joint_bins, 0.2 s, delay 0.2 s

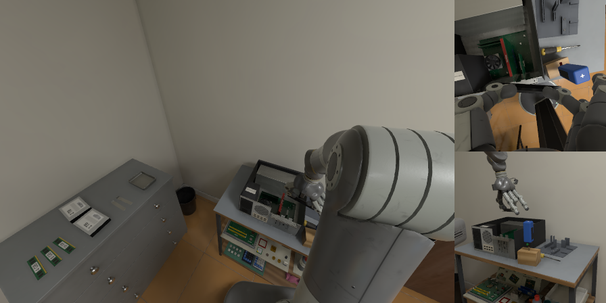R joints -16 10 -33 123 -9 46 94, 496 -137 1078, 13 -10 -99, -57 -82 1, 46, tips 0 -37 160, 30 119 162, 0 33 160, -30 113 167. Torso joints 818. Base. Camera 26 167 1701, 79 9 -61, 11 -99 0

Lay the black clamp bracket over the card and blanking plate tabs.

136 141 140 139 150 100 108 53 128 128 128 128 128 128 128 128 128 128 128 128 128 128 128 128
